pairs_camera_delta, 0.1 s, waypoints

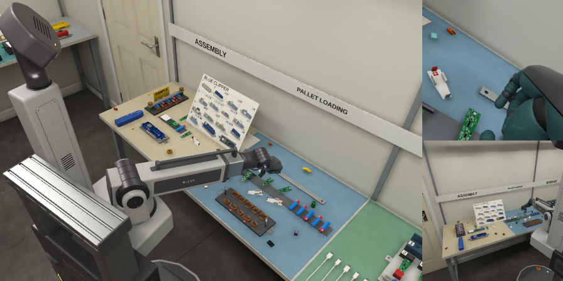R 260 149 1603, -8 68 73, 76 -44 49, 15, tips 17 23 104, 17 72 105, 7 36 86, -8 31 78, -18 32 70. Base. Camera 2065, -1 -76 -65

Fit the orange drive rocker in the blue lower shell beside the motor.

position x=+8 y=-14 z=+17 rotation rx=-0.1 ry=-0.4 rz=+0.3 grip=-6 thumb thumb_x=+0 thumb_y=+5 thumb_z=+0 index index_x=+0 index_y=-4 index_z=+0 middle middle_x=+0 middle_y=+0 middle_z=-1 ring ring_x=+0 ring_y=+0 ring_z=-2 little little_x=+0 little_y=+0 little_z=+1 | base forward=+0 left=+0 turn_left=+0.0
